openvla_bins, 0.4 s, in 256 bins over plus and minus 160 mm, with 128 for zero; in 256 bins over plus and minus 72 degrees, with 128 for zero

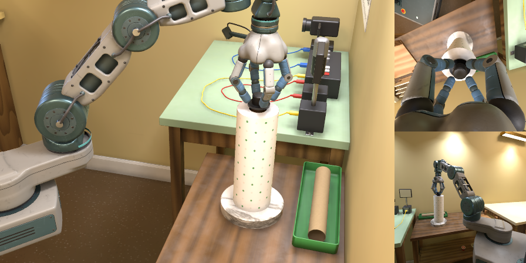R 149 -87 1107, 1 86 51, 99 -9 14, 43, tips 0 -31 157, 31 0 157, 0 31 158, -31 0 157. Base. Camera 1592, 0 -86 -51

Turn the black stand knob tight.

128 128 128 127 52 83 69 128 128 128 128 128 128 128 128 128 128 128 128 128 128 128
